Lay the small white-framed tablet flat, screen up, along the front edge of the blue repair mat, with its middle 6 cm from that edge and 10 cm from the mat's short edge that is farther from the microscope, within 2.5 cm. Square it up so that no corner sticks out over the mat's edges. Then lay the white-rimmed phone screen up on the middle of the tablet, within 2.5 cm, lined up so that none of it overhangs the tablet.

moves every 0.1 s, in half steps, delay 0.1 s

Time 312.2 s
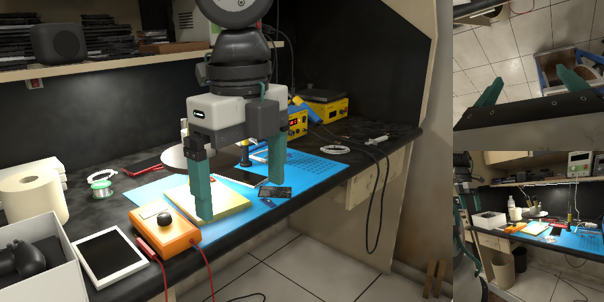C521 R502549338500600500575500566110

hold
R487508509
R467518527
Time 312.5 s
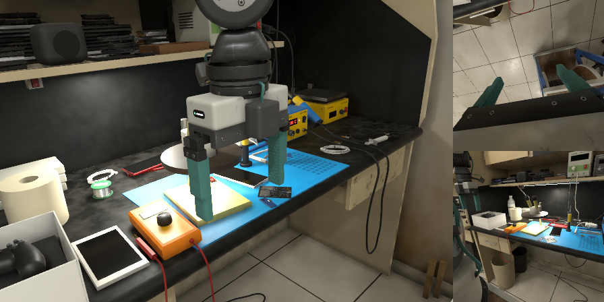C521 R502550338500600500575500566110

R448530541
R435536550500502500500
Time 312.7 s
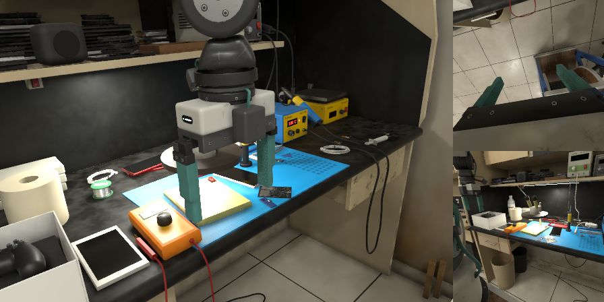C521 R498552342500600500575500566110

R428538553
R426538555
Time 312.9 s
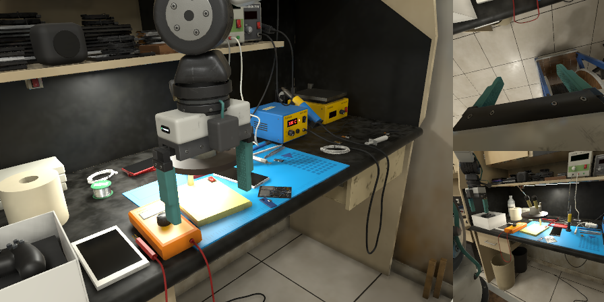C521 R490556347500600500576500565110

R426540555501502502500
R428540553
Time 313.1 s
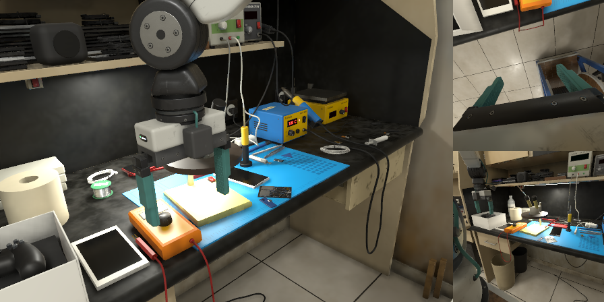C521 R482561353500600500576500565110

R428538553500502500500
R426538555
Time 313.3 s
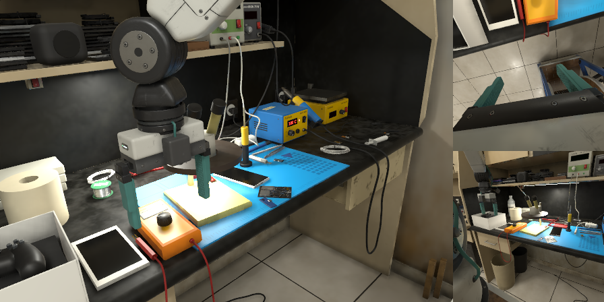C521 R474565359500600500576500565110

R426540555501502502500
R428540553
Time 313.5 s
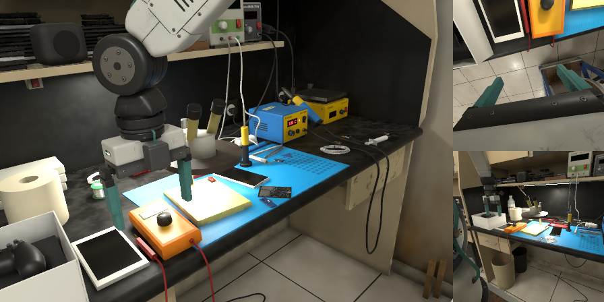C521 R465569365501600500577500564110

R430540557
R431540558500502500500
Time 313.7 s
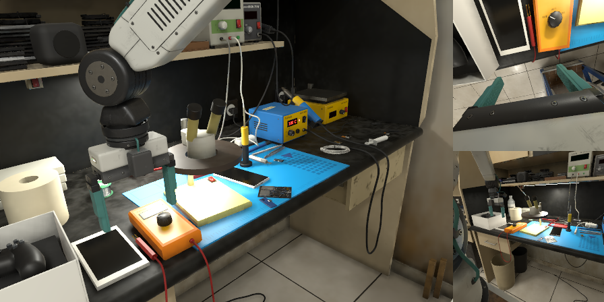C521 R457574371500600500577500564110

R434542559
R433544557501502502500
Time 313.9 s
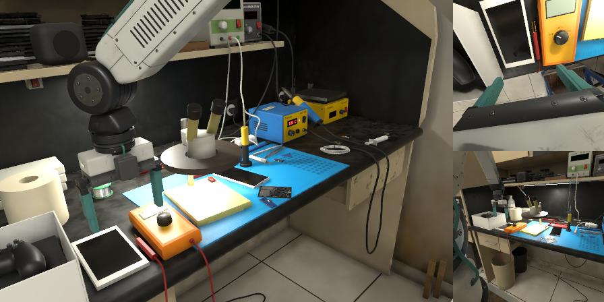C521 R450578378501600500578500563110

R434544559
R437544559
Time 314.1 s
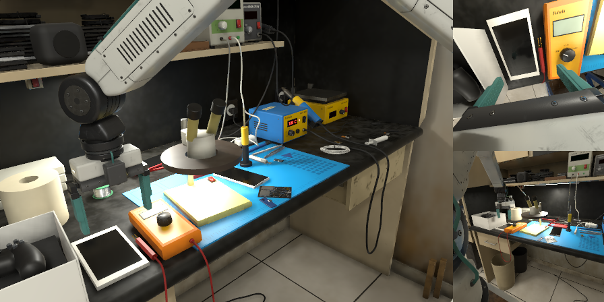C521 R442583384501600500578500563110

R448542548
R462536536500502503500
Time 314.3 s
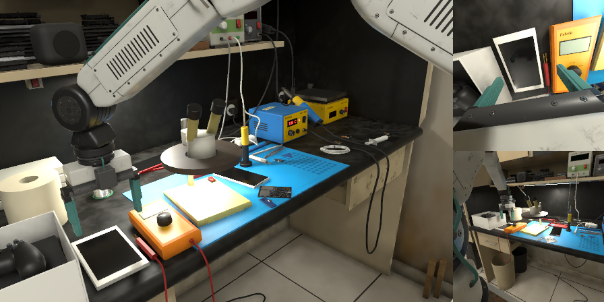C521 R436588391501600500578500563110

R478522521
R492508509500500500500
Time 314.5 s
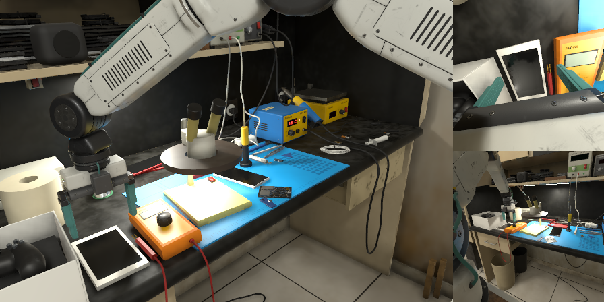C521 R432592394500600499579500562110

hold
hold
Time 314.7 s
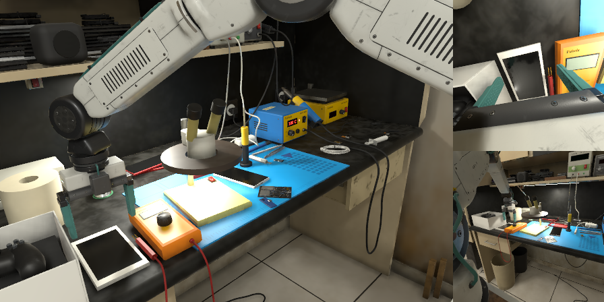C521 R432592395500600499578500562110

hold
hold
R496514498
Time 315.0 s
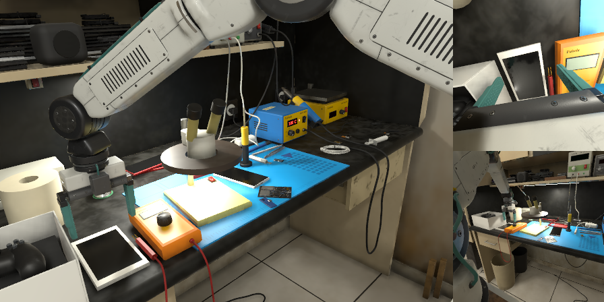C521 R432592395500600500578500562110

R489528496
R486536495
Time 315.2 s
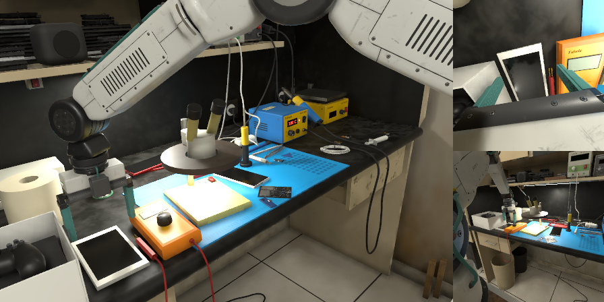C521 R431595394500600499578500562110

R489532496
R495530496
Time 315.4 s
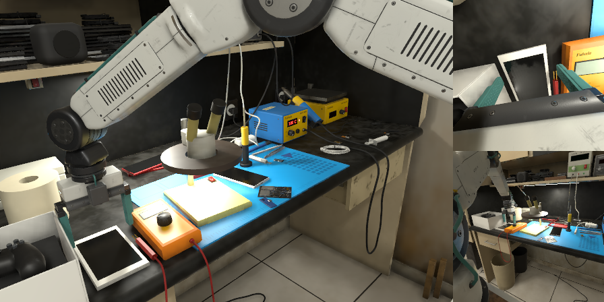C521 R430598394500600500578500562110

R497522500
R500518500
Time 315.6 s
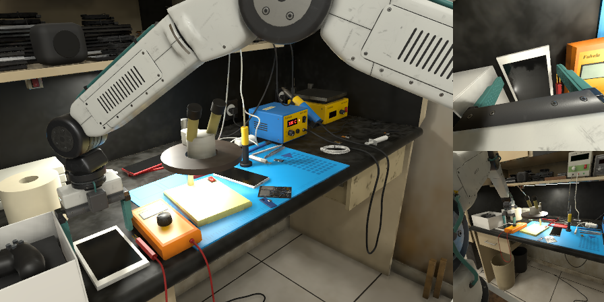C521 R429601394500600500578500562110

R500514500
hold
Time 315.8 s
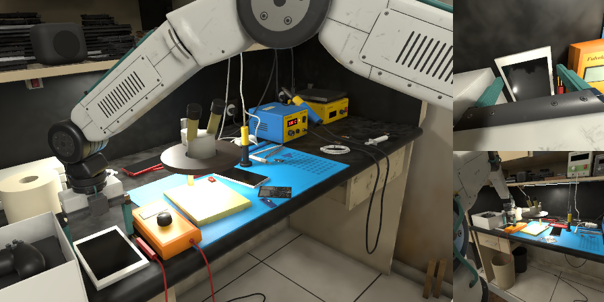C521 R429603394500600499578500562110

hold
R500498500500502500478
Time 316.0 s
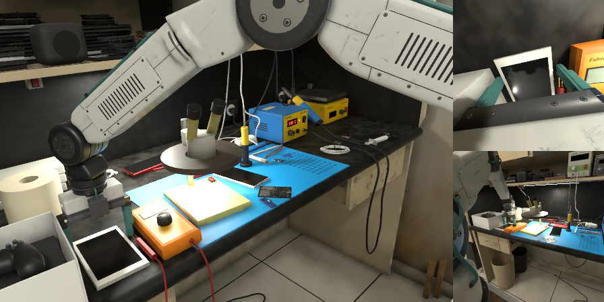C521 R429604394500600500578500562110

hold
R500500500
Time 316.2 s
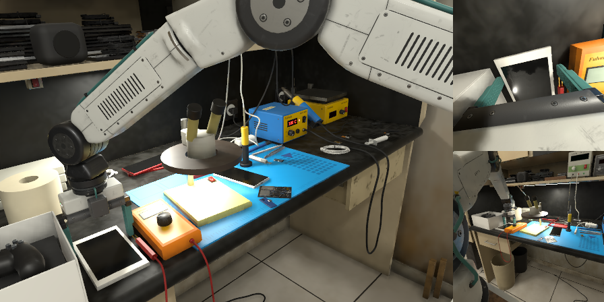C521 R429604394500600500579500561110

hold
hold
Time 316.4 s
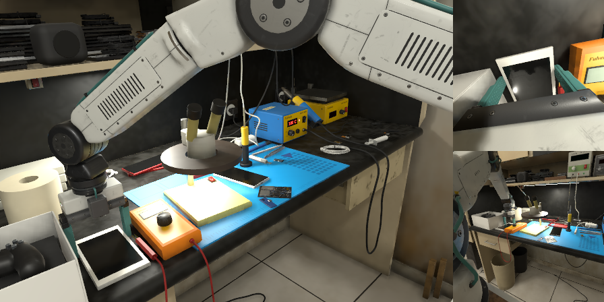C521 R429604394500600500579500561099

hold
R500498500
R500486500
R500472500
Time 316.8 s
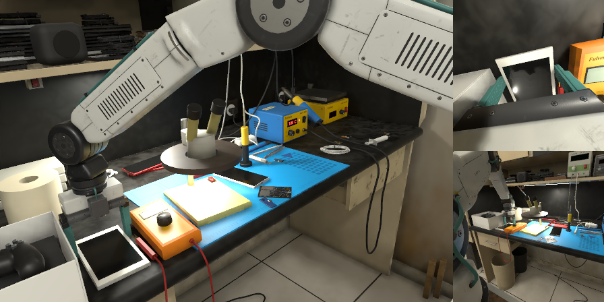C521 R429604394500600499579500561100

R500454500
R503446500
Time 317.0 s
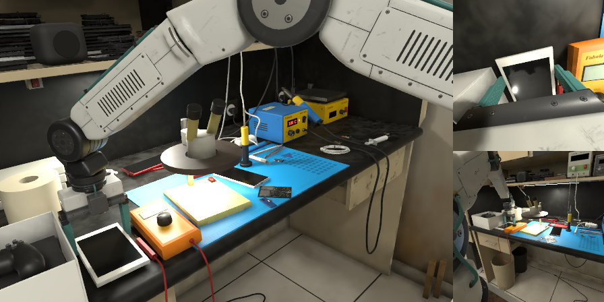C521 R429601394500600500579500561100

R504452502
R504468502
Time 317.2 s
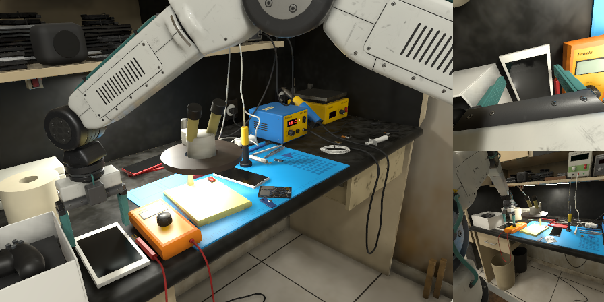C521 R429595394500600500579500561100

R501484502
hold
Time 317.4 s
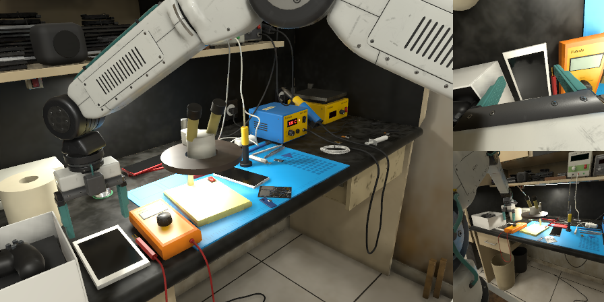C521 R430591394500600499579500561100

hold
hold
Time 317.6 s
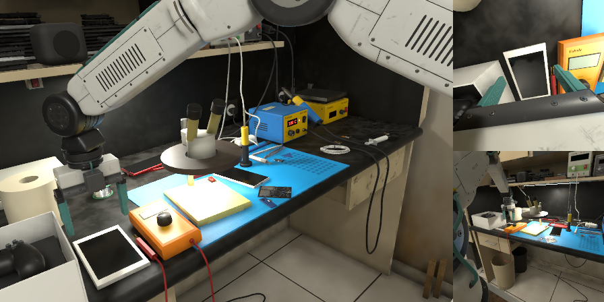C521 R429591394500600499579500561100

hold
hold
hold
